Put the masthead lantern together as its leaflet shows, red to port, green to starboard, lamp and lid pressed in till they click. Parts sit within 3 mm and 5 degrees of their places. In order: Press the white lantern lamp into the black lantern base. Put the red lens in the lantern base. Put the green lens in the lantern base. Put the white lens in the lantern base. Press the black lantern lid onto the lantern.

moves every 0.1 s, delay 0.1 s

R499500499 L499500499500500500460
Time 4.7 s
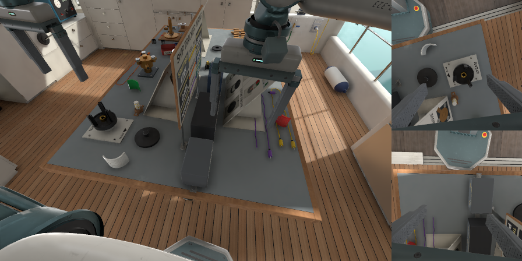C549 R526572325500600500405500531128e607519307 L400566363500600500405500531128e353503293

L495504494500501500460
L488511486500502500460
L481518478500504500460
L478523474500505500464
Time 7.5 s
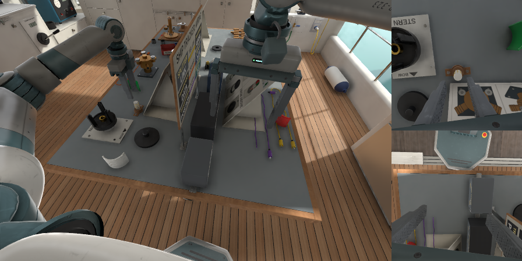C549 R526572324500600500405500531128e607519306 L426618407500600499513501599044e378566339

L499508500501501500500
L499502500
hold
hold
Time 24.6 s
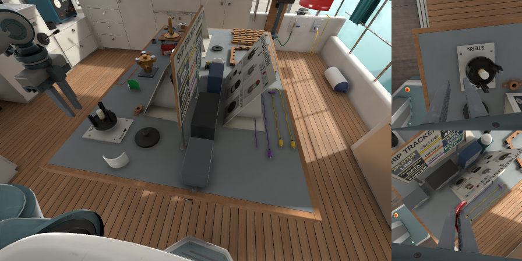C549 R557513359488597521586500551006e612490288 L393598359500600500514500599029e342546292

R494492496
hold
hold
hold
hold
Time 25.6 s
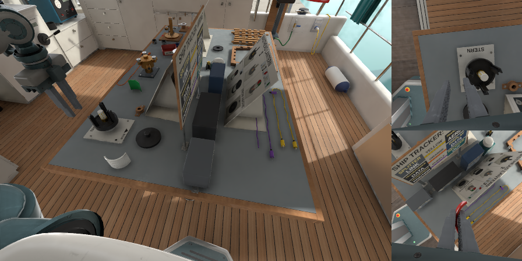C549 R555510358488597521586500551006e608486286 L392598358500600500514500599029e341546292

B499532499
B500537499
B500541499
B499546499
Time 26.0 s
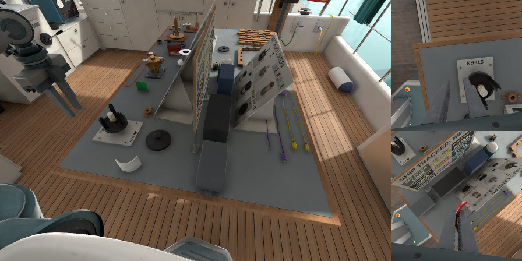C549 R555510358488597521586500551006e609486286 L392598358500600500514500599029e341546292

B499551499
L500498498 B499555499
B500558499
B500562499
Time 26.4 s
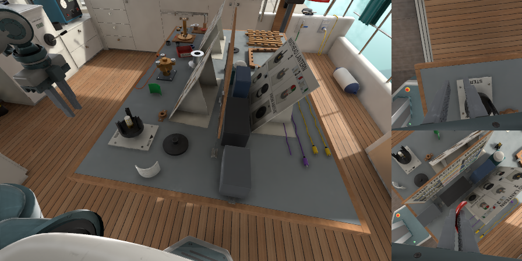C549 R555510358488597521586500551006e610486286 L393598358501600500514500599029e342546292

B500565499
B499567499
B499569499
B499571498
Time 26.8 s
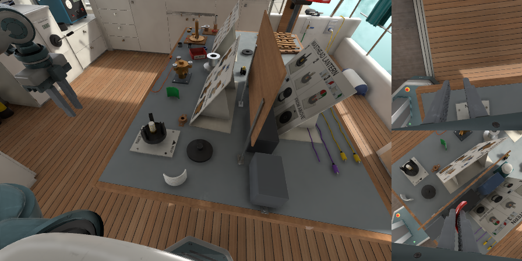C549 R556510358488597521586500551006e611486286 L393598358501600500514500599029e343546292

B498571498
B498571498
B498571498
B498571498
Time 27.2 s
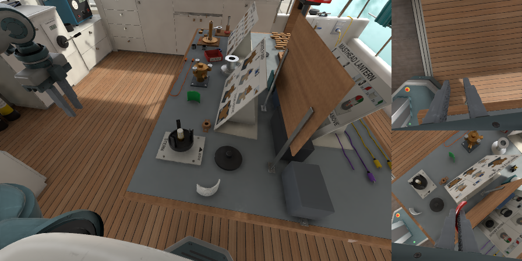C549 R556510358488597521586500551006e611486285 L394598358500600500514500599029e343546292

B498570498
B498569499
B498567499
B499564499
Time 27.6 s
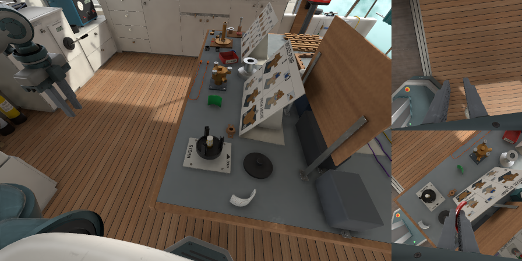C549 R555510357488597521586500551006e610486285 L393598358500600500514500599029e342546291

B499561499
B499557499
B499553499
B500549499
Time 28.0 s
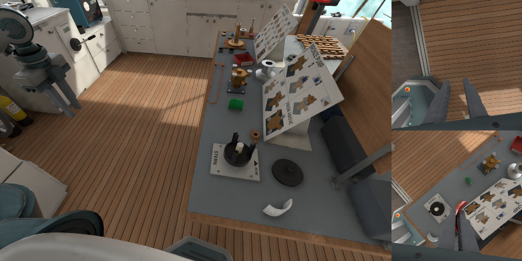C549 R555510357488597521586500551006e610486285 L393598358501600500514500599029e342546291

B499545499
B499540499
B499535499
B500530500
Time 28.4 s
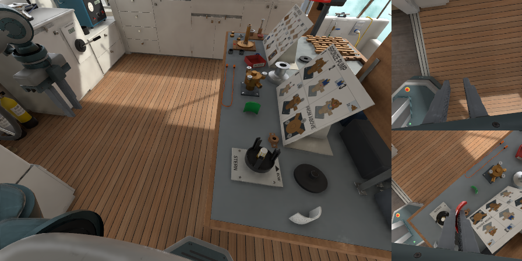C549 R555510357488597521586500551006e611486285 L393598358501600500514500599029e342546291

B500524500
B500518500
B499512499
B499506500
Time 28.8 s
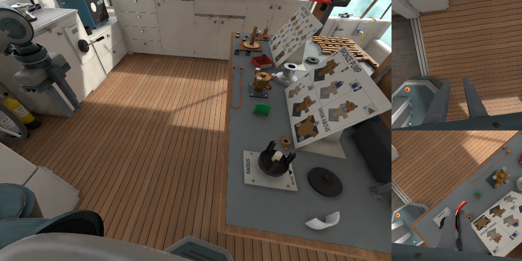C549 R555510357488597521586500551006e611486285 L393598358501600500514500599029e343546291

B501505496
B504512484
B508524468
B513536454
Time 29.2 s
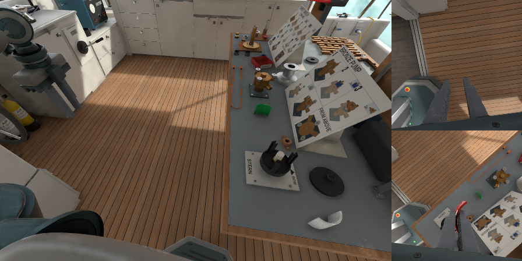C549 R555510357488597521586500551006e609486286 L393597358500600501514499599029e341546292

B517545442
B519552433
B520555428
B521555427
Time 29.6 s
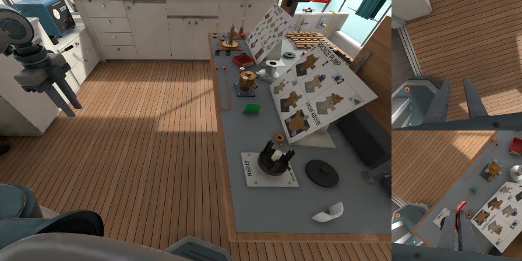C549 R555510358488597521586500551006e610486286 L393598358501600500514500599029e342546291

R503499497 B520552430
B518547438
B514539448
B510529461
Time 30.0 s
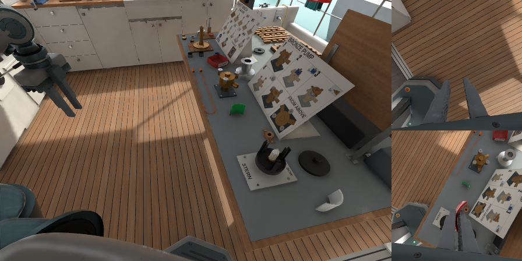C549 R555510358488597521586500551006e611486285 L393598358501600500514500599029e343546291

B506518476
hold
hold
hold
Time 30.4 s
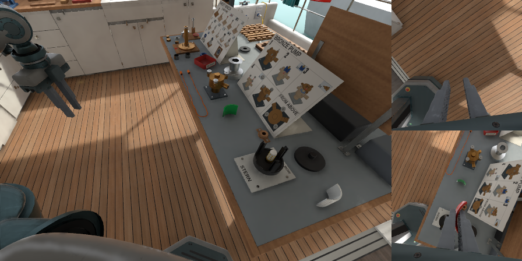C549 R555510357488597521586500551006e610486284 L392598357500600500514500599029e341545289

hold
hold
hold
hold
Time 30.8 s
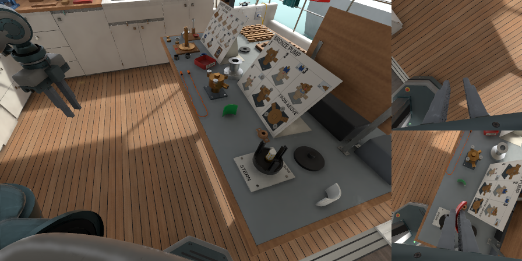C549 R555510357488597521586500551006e609486285 L392598358500600500514500599029e341545290

hold
hold
hold
hold
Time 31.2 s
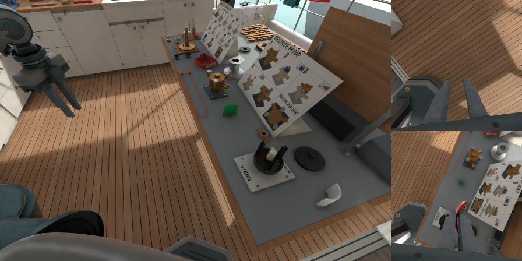C549 R555510357488597521586500551006e609486285 L392598358500600500514500599029e341545290

R502491497499506500500
R505481495497514501500e487484494
R510470492495525501500e478471488
R513464489493535501500e470462482
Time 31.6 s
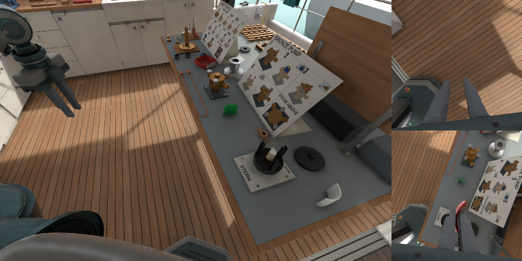C549 R556507356489597520590501544006e608484284 L392598357500600500514500599029e341545290

R515469486492545501500e471466483
R516480484492552500500e478477489
R515501483492554499500
R513522483493553499500
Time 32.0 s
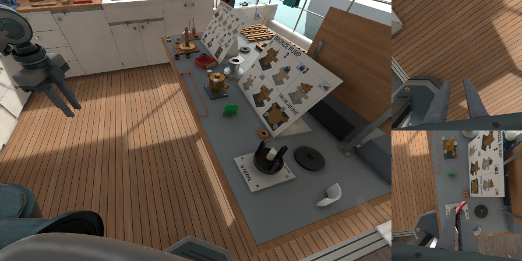C549 R561498353496599514600504495006e600473278 L392598358500600500514500599029e341545290

R509542484495548498500
R506554485496544498500
R504563485497540498500
R503568486498537498500e516508498
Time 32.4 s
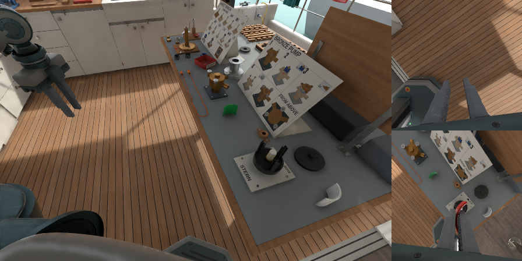C549 R563512348505600508583501444006e603472275 L392598358501600500514500599029e341545290

R502570487498535497500e513508499
R502570487499535497500e508507502
R501570486500535496500
R502570486500535496500
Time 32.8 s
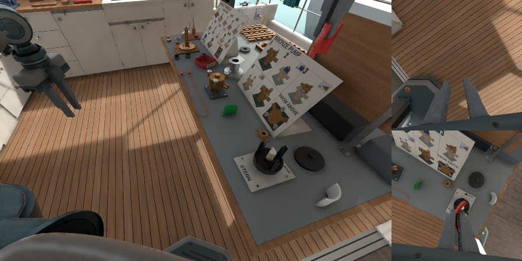C549 R564535344511599503553497416006e607474274 L392598358500600500514500599029e341545290

R502571486501534496500
R502571487501534496500
R502571487502534495500
R501570487502534494500
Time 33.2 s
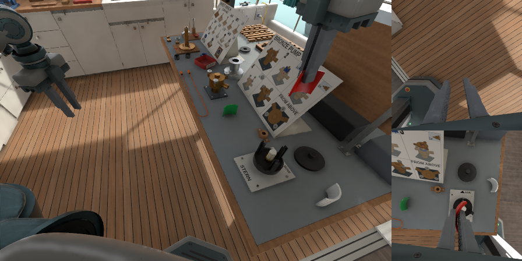C549 R565558340516599499517496402006e608477276 L392598358500600500514500599029e341545290

R501570488502533494500e485510523
R501569489502530495500e483512525
R501564491502523496500e486516526
R501557493502515497500
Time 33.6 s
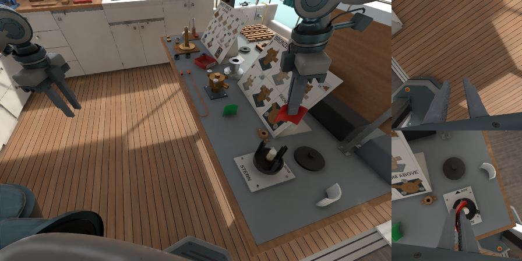C549 R565581337521598494481498402006e604479282 L392598358500600500514500599029e341545290

R500545495502508498500
R501533497501504499500
R500519498
hold
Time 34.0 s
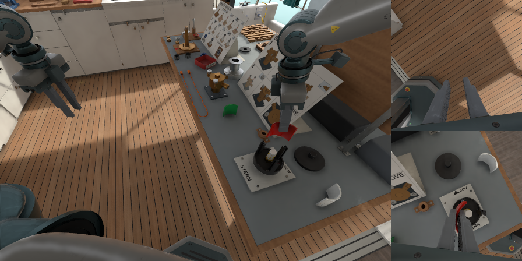C549 R566596336523597493471500404006e601484289 L392598358500600500514500599029e341545290

hold
R500500499
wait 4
R501499499
hold
hold
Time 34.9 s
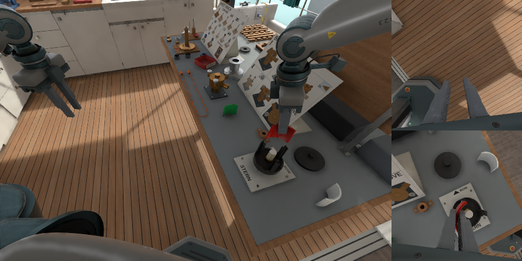C549 R566598336523597493470500404006e601486290 L392598358500600500514500599029e341545290

R501505499500502501500
R501510500499503501500
R501515500499503501500
R501515500
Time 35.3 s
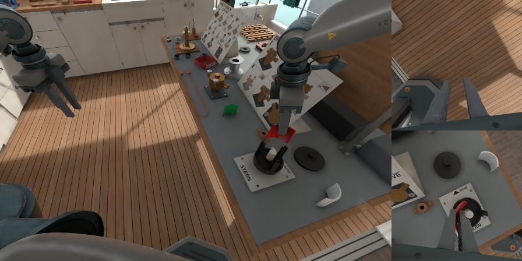C549 R566599336522597492469499405006e602486291 L392598358500600500514500599029e341545290

R501514499
R500512499
hold
R500504499
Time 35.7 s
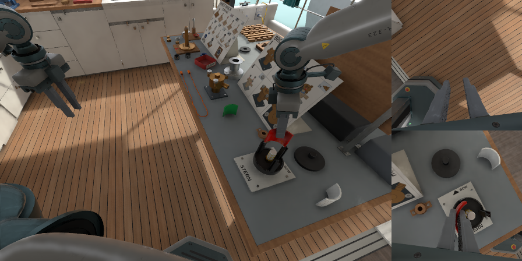C549 R566604336522597491468499405006e602489293 L392598358500600500514500599029e341545290

hold
hold
hold
R500507499
R500515499
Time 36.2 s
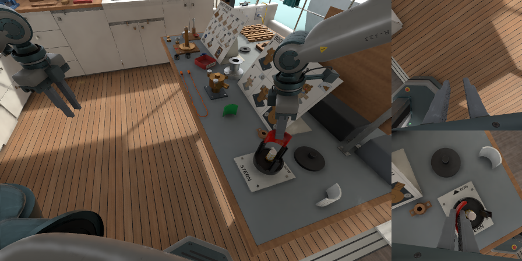C549 R566605336521597491468499405006e602490293 L392598357500600500514500599029e341545290

R500523499
R500527499
R500526499
R500524498
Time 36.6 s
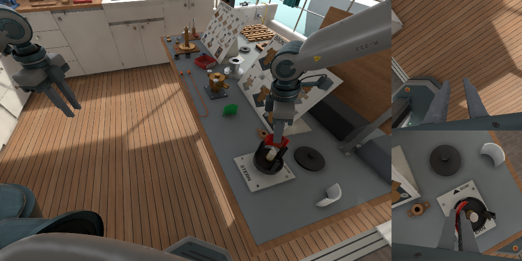C549 R566611336521597491468498405006e601493296 L392598358500600500514500599029e341545290

R500518498
R500513499
R500507499
hold
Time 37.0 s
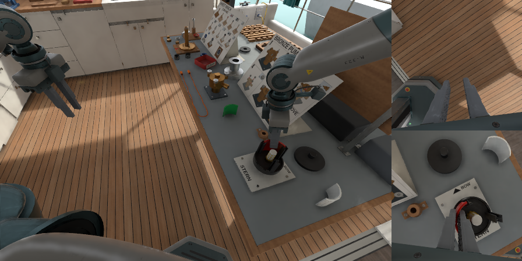C549 R566618336522597491468499405006e600497299 L392598357500600500514500599029e341545290

hold
R500501499500500501522
R500500499
hold
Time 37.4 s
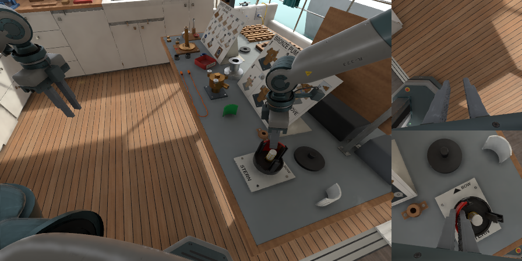C549 R566618336522597491468499405014e600497299 L392598358500600500514500599029e341545290

hold
hold
R500497499
R500489499
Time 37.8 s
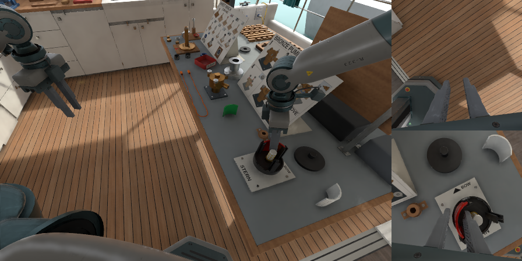C549 R566618336521597491468498405028e601497299 L392598357500600500514500599029e341545290

R500479499
R500469499
R499465501
R494471513500497501500
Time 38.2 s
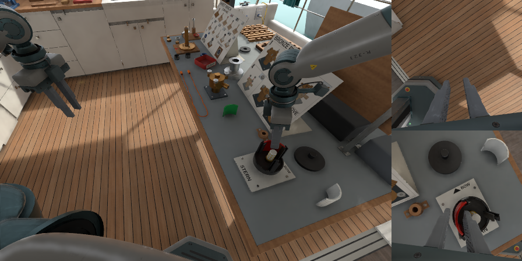C549 R566613336521597491468498405028e601495297 L392598357500600500514500599029e341545290

R488481527500494503500
R480494547500489505500
R474503561500486507500
R469509571500483508500
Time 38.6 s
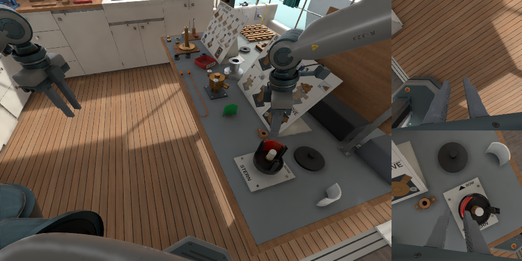C549 R563606344519598492473498404028e600494297 L392598358500600500514500599029e341546290

R467511575501482508500
R466511576502481508500
R466511576503482508500
R467510575503482508500
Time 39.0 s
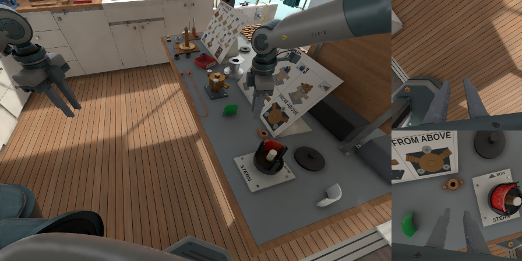C549 R553609367511599494492495400028e592508308 L392598357500600500514500599029e341545290

R469511572503483508500
R473514563503484507500
R477517552504487506500
R485520535
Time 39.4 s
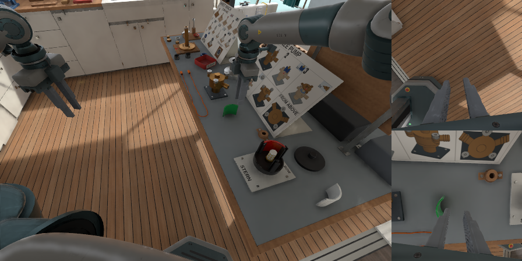C549 R543612391503600497512497401028e578525318 L392598357500600500514500599029e341545290

R491521519503495502500
R497516508
hold
hold
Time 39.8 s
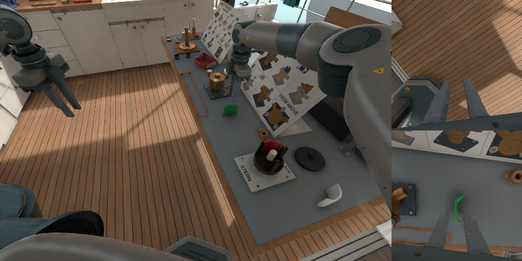C549 R539619400499600499520499402028e569536322 L392598357500600500514500599029e341545290

hold
hold
R501510498
R501520498
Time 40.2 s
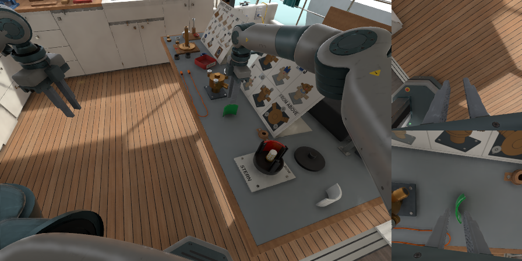C549 R539620401500600500520500402028e569536322 L392598357501600500514500599029e341545290

R501529497500500499500
R500530498
R500527498
R501522498
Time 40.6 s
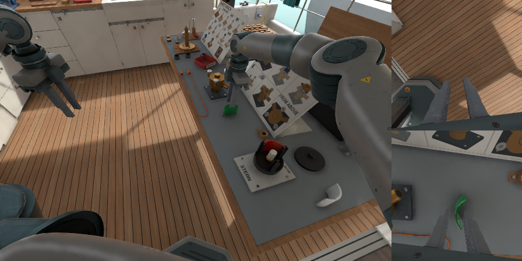C549 R539628401500600500520500402028e568541322 L392598357501600500514500599029e341545290

R501514498
hold
hold
hold
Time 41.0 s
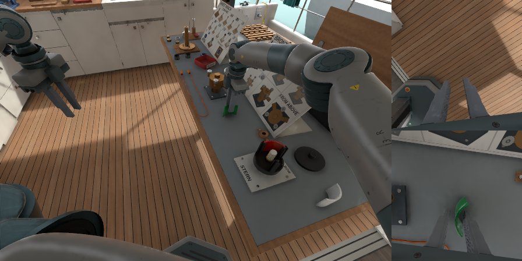C549 R539634401500600500520500402028e567545323 L392598357501600500514500599029e341545290

R501499498
hold
hold
R502499497
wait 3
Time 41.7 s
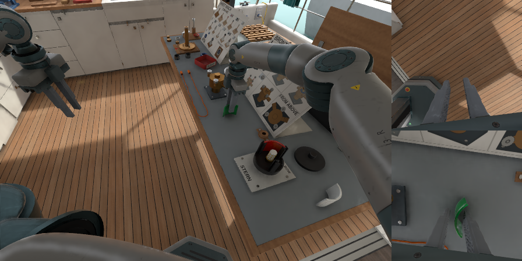C549 R539634401501600500520500402028e568545323 L392598357501600500514500599029e341545290

hold
R500498498500499500471
hold
hold
R501499498
